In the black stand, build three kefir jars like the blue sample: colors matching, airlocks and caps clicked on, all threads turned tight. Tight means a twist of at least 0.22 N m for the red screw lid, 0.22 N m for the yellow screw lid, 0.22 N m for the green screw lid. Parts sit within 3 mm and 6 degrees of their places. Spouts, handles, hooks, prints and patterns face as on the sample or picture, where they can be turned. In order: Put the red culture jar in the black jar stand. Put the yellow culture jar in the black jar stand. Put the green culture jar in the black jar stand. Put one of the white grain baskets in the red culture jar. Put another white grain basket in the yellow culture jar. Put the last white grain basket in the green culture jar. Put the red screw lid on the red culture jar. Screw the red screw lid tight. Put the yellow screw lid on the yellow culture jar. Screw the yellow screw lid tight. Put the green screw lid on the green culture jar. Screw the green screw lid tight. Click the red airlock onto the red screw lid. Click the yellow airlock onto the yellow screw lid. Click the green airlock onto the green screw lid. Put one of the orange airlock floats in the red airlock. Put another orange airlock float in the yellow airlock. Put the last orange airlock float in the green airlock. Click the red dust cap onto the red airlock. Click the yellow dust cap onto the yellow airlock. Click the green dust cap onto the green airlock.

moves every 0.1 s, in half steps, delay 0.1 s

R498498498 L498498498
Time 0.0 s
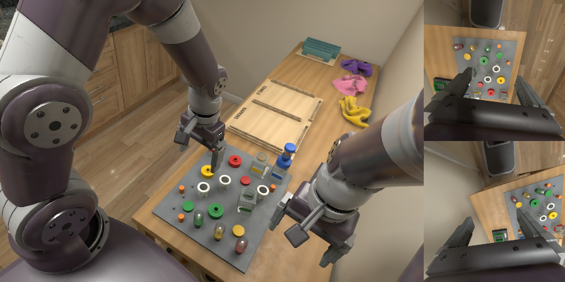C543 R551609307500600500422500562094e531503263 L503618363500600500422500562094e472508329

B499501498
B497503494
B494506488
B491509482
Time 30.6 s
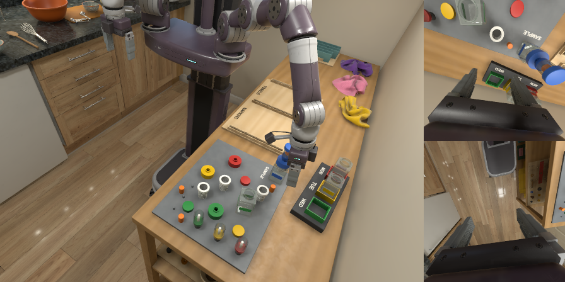C543 R427609478500600500585500448094e442502525 L576647377515599494538500592074e551541427

L387534477498482500500
L405536481498484500500
L435530489500488502500
L464522496500494502500
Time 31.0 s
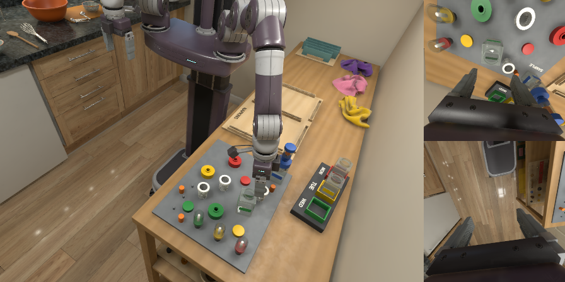C543 R427609478500600500585500448094e442502525 L552655372516599496525500597074e537547421

L486514499
L496508502
hold
hold
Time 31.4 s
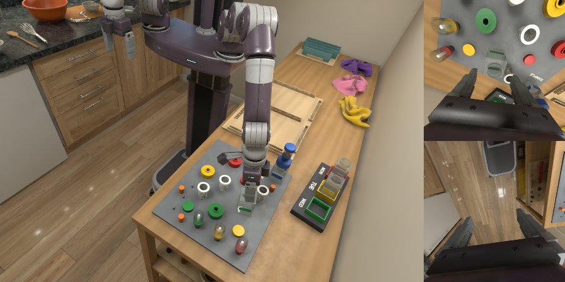C543 R427609478500600500585500448094e442502525 L548659371515599497523500597074e534551420

hold
L500518502
L502538502500498500500
L502550502
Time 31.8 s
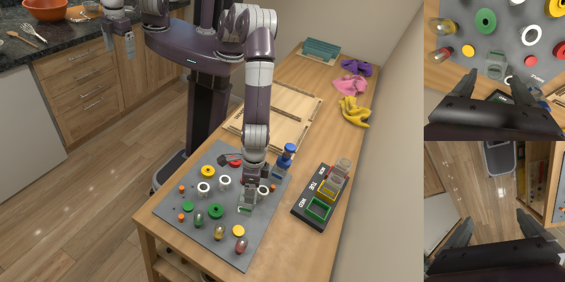C543 R427609479500600500585500448094e442502525 L548662371515599497523500597074e534552419

L500550502
L498536502
L498516502
L498504504498500500500
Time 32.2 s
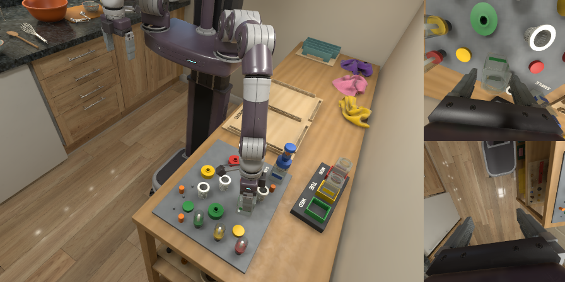C543 R427609478500600500585500448094e442502525 L548671370515599497522499598074e535561417

hold
hold
L500496502
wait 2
L500498502500500500474
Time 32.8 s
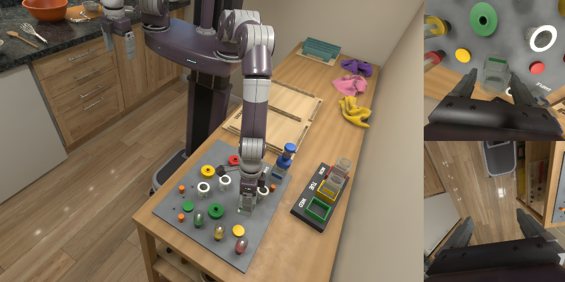C543 R427609478500600500585500448094e442502525 L548671370515599496522500598074e535561417

hold
hold
hold
L498488504
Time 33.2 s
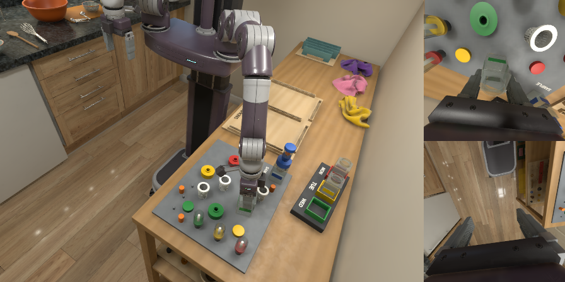C543 R427609478500600500585500448094e442502525 L548672370515599497522500598054e535561417

L498472504
L500446502
L500414504
L498394504
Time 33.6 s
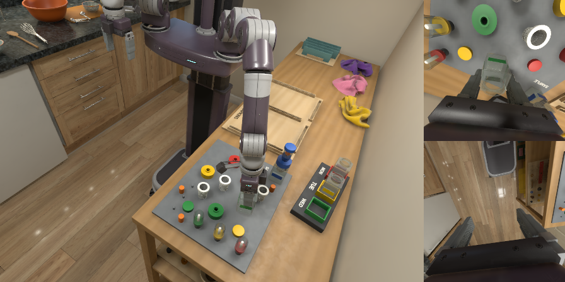C543 R427609478500600500585500448094e442502525 L548666370515599496522500598054e535556418

L500390504
L518406503500502500500
L548432502500506500500
L584462500502512500500
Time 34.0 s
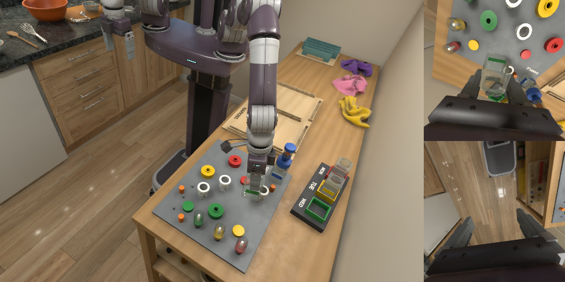C543 R427609479500600500585500448094e442502525 L549644371515599496523501597054e535541424

L612488499502518500500
L626508500500524500500
L630520502498528498500
L628530502498528498500
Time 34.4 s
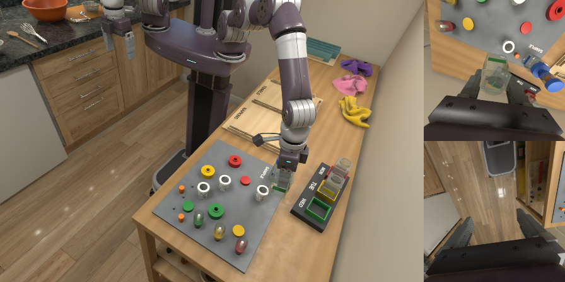C543 R427609478500600500585500448094e442502525 L572641370513599495535500594054e548542426

L626536500498528498500
L616540500498528498500
L602544501498524498500
L576538502498518498500
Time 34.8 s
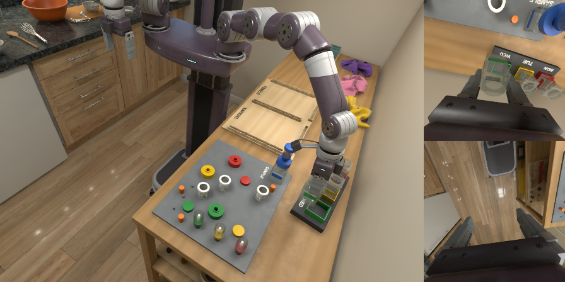C543 R427609478500600500585500448094e442502525 L599649370512599492555500584054e564556426

L546530502500512498500
L522518501500506498500
L504510502
L498502504
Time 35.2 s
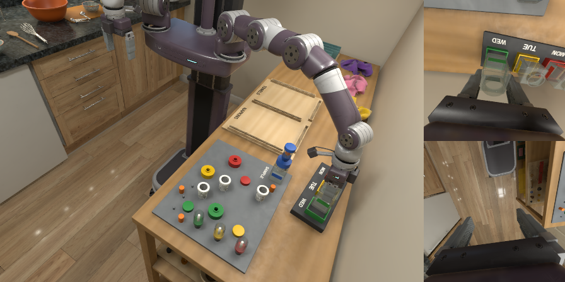C543 R427609478500600500585500448094e442502525 L611657369511599491563500578054e571568427

L498500504
hold
hold
hold
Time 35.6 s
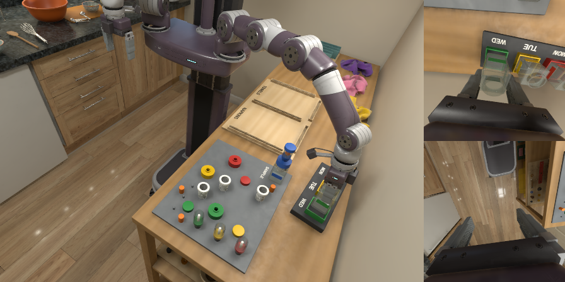C543 R427609478500600500585500448094e442502525 L611658370512599491563500578054e571569427

hold
L498510504
L500526504
L500538504
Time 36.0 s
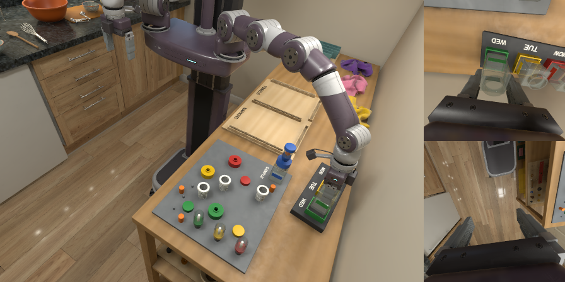C543 R427609478500600500585500448094e442502525 L611660370512599491563500578054e571570427

L500538502498502498500
L498526504
L498510504
hold
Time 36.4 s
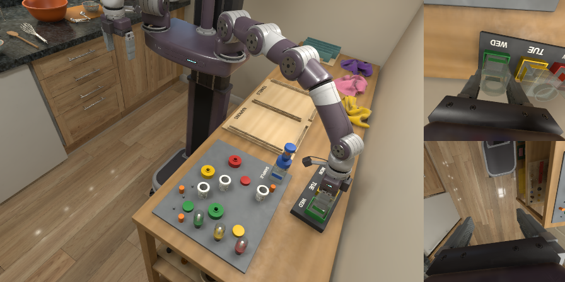C543 R427609478500600500585500448094e442502525 L611667370512599490563500577054e571576426

hold
hold
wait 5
L500496504500500500512
hold
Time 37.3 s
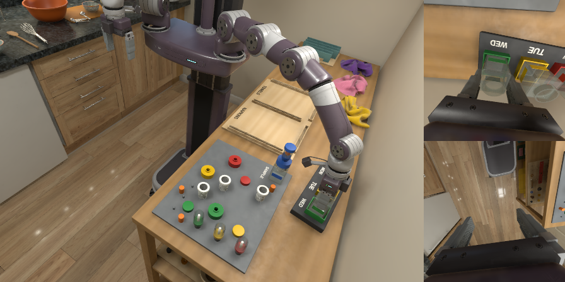C543 R427609478500600500585500448094e442502525 L611667370512599490563500577054e571576426

hold
hold
L498490502
L498474502
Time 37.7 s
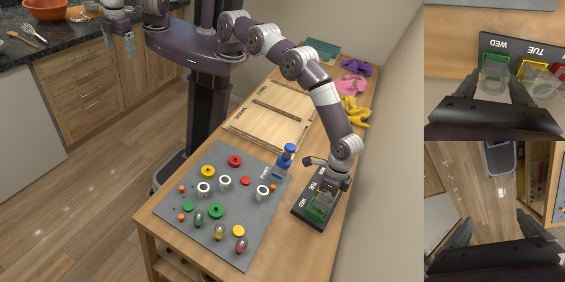C543 R427609478500600500585500448094e442502525 L611667370512599490563500577066e571576426

L496452504
L492432506
L473432511
L441454519
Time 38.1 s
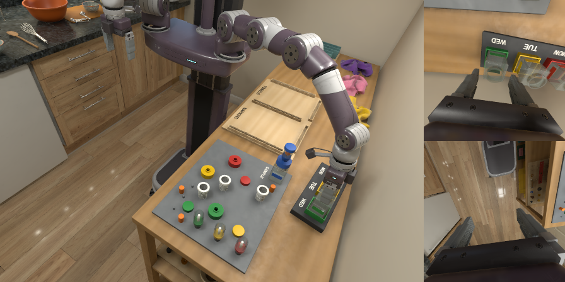C543 R427609478500600500585500448094e442502525 L610656370513599489563500577066e571567427

L411484526502502502500
L389510531
L379532534500502500500
L381546534500504500500
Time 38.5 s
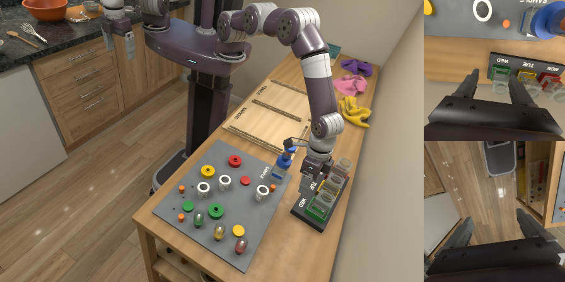C543 R427609479500600500585500448094e442502525 L590655375512599490564500577066e562552427

L391552531
L407554528500504502500
L429546521
L459534514
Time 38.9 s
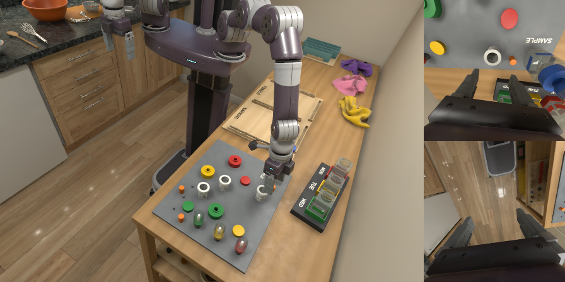C543 R427609478500600500585500448094e442502525 L568666381512599489566500575066e550551424

L480524509
L494512504
L498504504
hold
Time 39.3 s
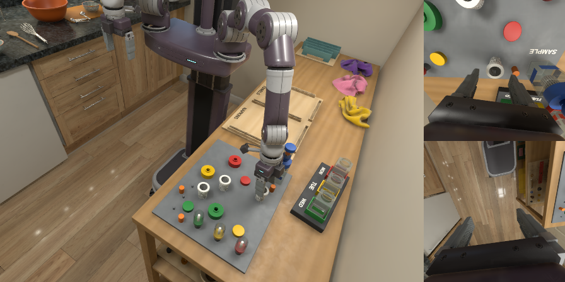C543 R427609478500600500585500448094e442502525 L564671382512599489566500575066e547554422

hold
hold
L500514504500500500492
L498528504
L498522502
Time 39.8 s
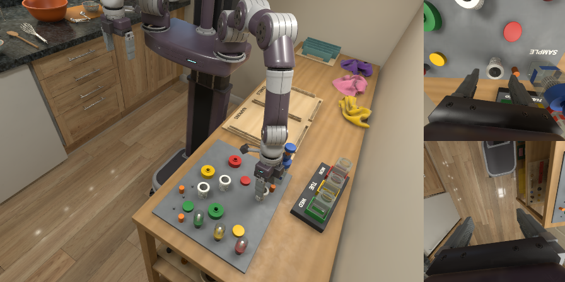C543 R427609479500600500585500448094e442502525 L564673382511599489566500575058e548555422

L500510502
hold
L498498504
hold
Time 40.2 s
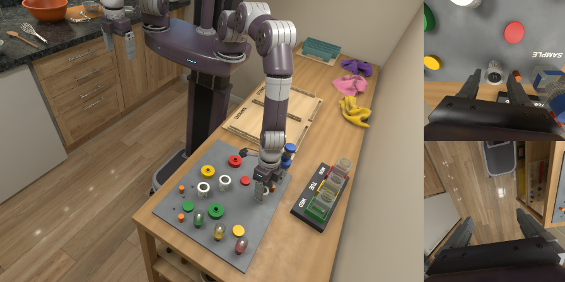C543 R427609478500600500585500448094e442502525 L564676382511599489566500575058e548559421

hold
L500498502500500500478
hold
L500496502
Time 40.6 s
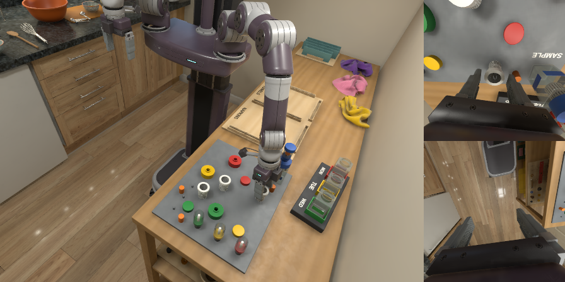C543 R427609478500600500585500448094e442502525 L563676383511599489566500575043e548559421

hold
L500494502
L500482502
L500464504
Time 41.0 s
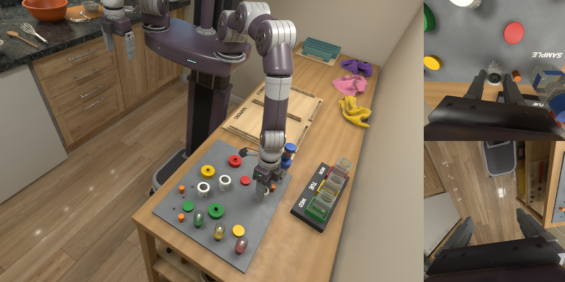C543 R427609478500600500585500448094e442502525 L564676382511599489566500575041e548558421

L500434504
L504404506
L521386511
L539380516
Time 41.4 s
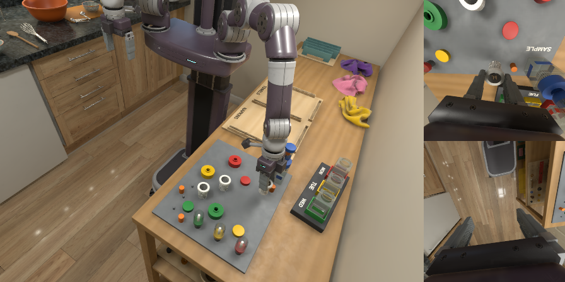C543 R427609478500600500585500448094e442502525 L564663383512599489566501575041e547547425

L561388523
L582404530
L600424535
L610440539
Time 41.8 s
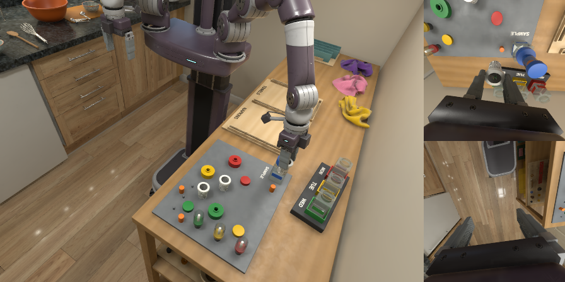C543 R427609479500600500585500448094e442502525 L577639387511599489566501575041e552531436

L618458540
L622474542
L624490544
L626500544
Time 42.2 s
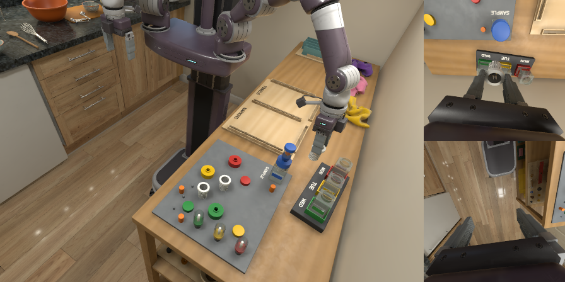C543 R427609478500600500585500448094e442502525 L602630395511599489566501575041e564529444

L624512544
L620522544
L606534539
L588540532
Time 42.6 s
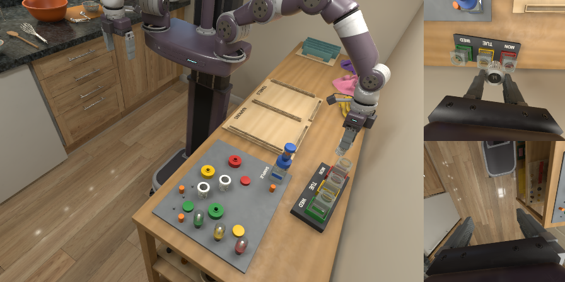C543 R427609479500600500585500448094e442502525 L629632404511599489566501575041e579538449

L555536521
L527530511
L508518506
L500508502
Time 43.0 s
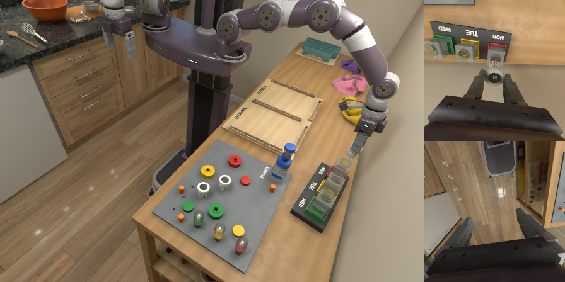C543 R427609479500600500585500448094e442502525 L642641409511599489566500575041e587548450

L498502502
hold
hold
hold
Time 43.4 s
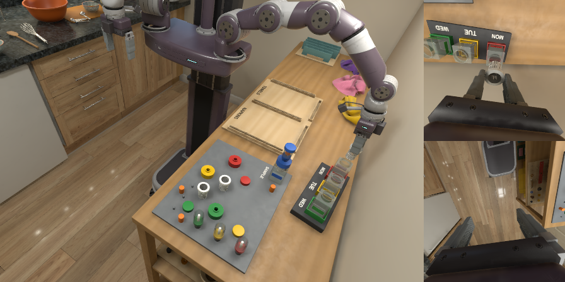C543 R427609479500600500585500448094e442502525 L643642409512599489566500575041e588549450

hold
hold
L496498500
hold
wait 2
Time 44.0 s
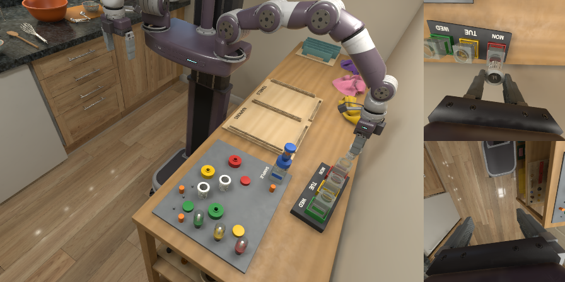C543 R427609479500600500585500448094e442502525 L642642409512599489566500575041e588549450

L498510502
L496522502
L496532502
L498536502
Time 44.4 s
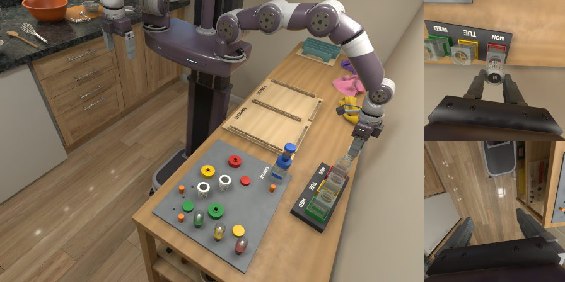C543 R427609479500600500585500448094e442502525 L642646409511599490566500575041e588551449

L500538500
L498540502
L498536502
L498530502
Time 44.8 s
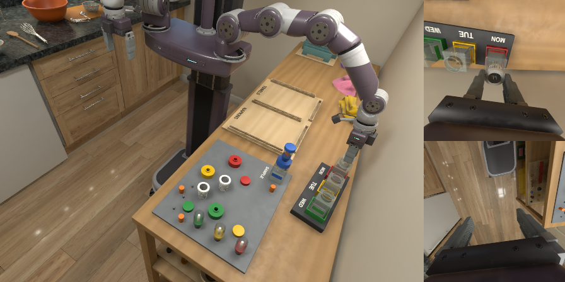C543 R427609479500600500585500448094e442502525 L642655409511599490566500575041e590557448

L498518502
L498506502
hold
L498498502
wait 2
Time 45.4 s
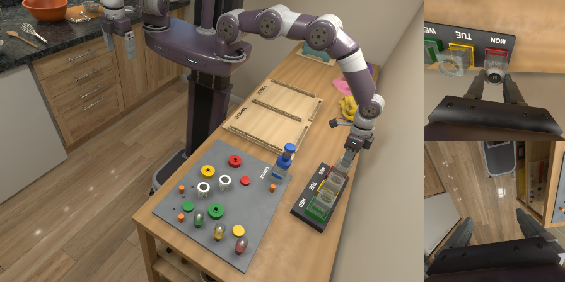C543 R427609479500600500585500448094e442502525 L642659409512599489566500575041e590560448

L498498502500500500517
hold
hold
hold
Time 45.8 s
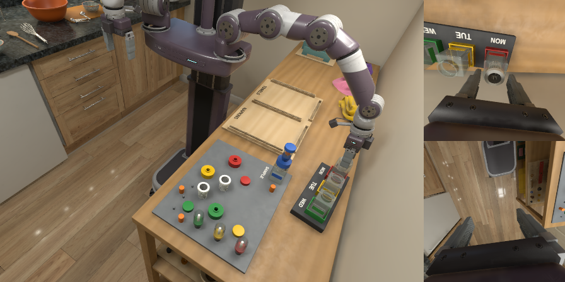C543 R427609479500600500585500448094e442502525 L642659409512599490566500575058e590560448

L498494500
L498480500
L492462500
L462442496
L426428492500498500500
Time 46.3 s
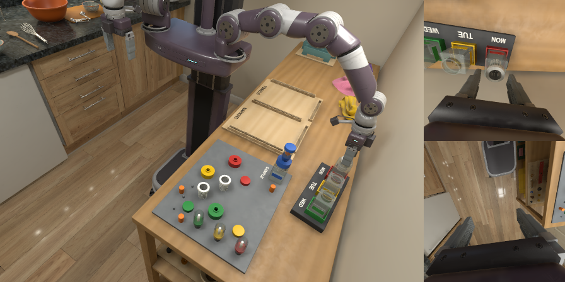C543 R427609479500600500585500448094e442502525 L641655408512599489566500575058e589557448

L395430487500494500500
L375440482500492500500
L365454480502492502500
L363464481502492502500
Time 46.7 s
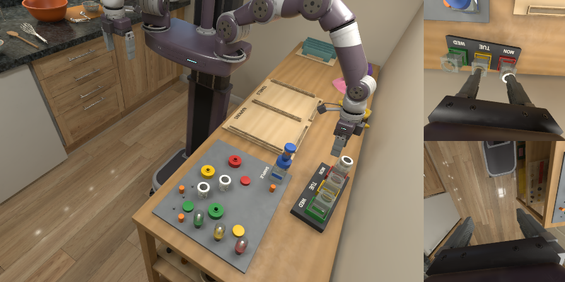C543 R427609479500600500585500448094e442502525 L621641405513599489563500577058e576537447

L363472481500492502500
L361478481500492502500
L359488481500492502500
L357496481500492504500
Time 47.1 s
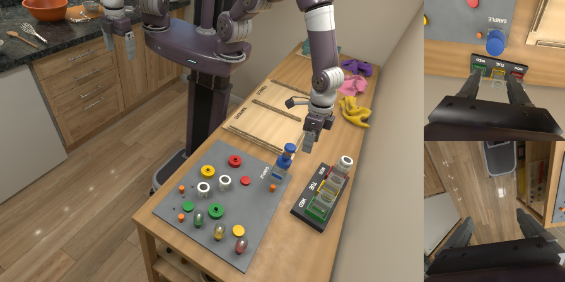C543 R427609478500600500585500448094e442502525 L591634401514599490558500581058e558526445

L357508481500492504500
L361520481500492502500
L365536480500492502500
L369554484500492502500
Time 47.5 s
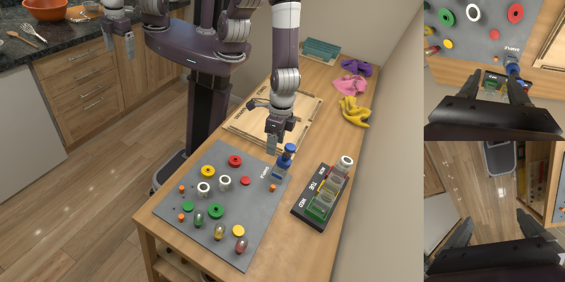C543 R427609479500600500585500448094e442502525 L561636396514599491553500585058e542524441

L385576486500492502500
L403596489500492502500
L432606493498494502500
L458604496498494502500
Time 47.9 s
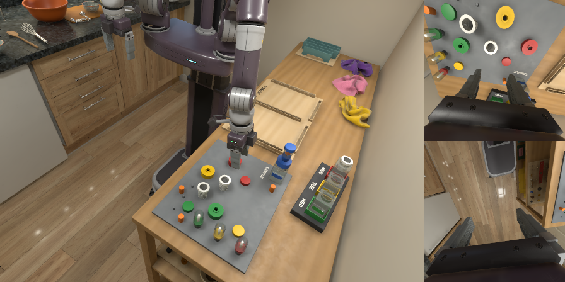C543 R427609478500600500585500448094e442502525 L536652392515599493548499588058e528535431

L480578501498496502500
L492550504498498502500
L498524502
L498510502
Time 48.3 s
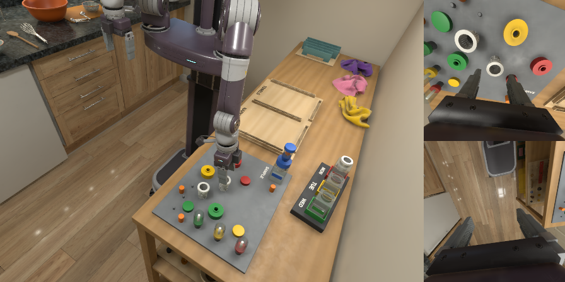C543 R427609478500600500585500448094e442502525 L531670391514599493545499589058e524550425

L498504502
hold
hold
hold
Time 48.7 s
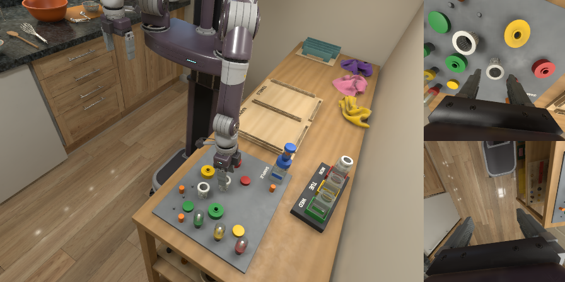C543 R427609478500600500585500448094e442502525 L530671391514599493545500589058e524551424

hold
hold
L502498504
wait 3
L502512502
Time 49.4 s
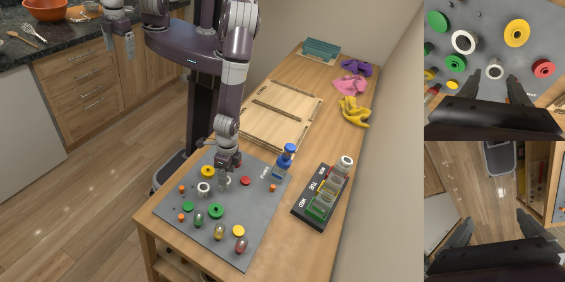C543 R427609478500600500585500448094e442502525 L531671391514599493545500589058e524551424

L502526504
L502524504
L500512502
hold
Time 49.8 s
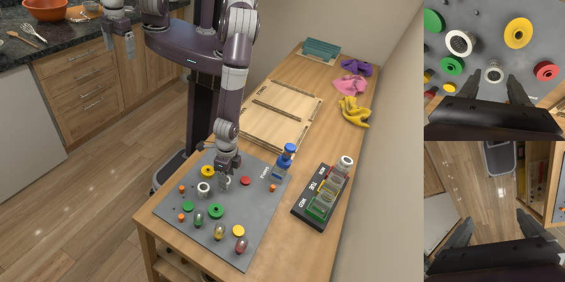C543 R427609478500600500585500448094e442502525 L531676391514599493545500589058e524555423

hold
hold
L500498502500500500478
L500498502
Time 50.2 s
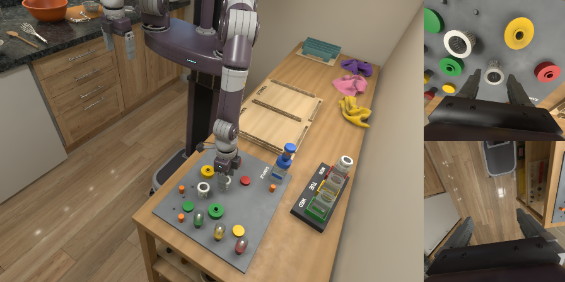C543 R427609479500600500585500448094e442502525 L531676391514599493545500589057e524556423

hold
hold
L500488502
L500472502
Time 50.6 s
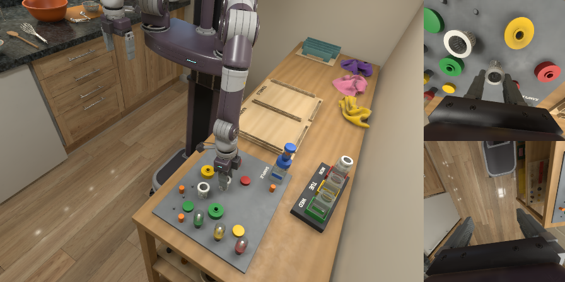C543 R427609478500600500585500448094e442502525 L531676391514599493545500589040e524556423

L502446504
L508414504
L530394503
L560392501
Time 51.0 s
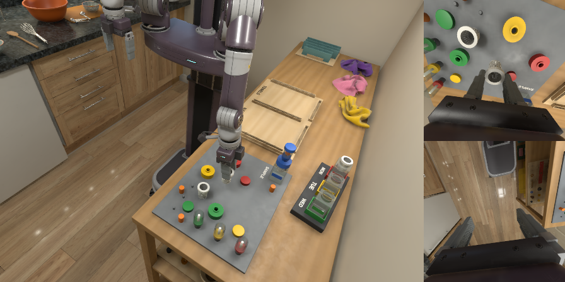C543 R427609478500600500585500448094e442502525 L533662391514599492545501589040e525546427

L588402500
L608420501
L622436498
L628450498
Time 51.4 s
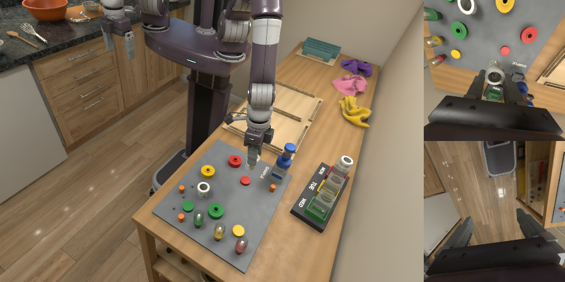C543 R427609479500600500585500448094e442502525 L553643391513599493545501589040e536531435

L632462498
L634470500
L636478499
L636486499
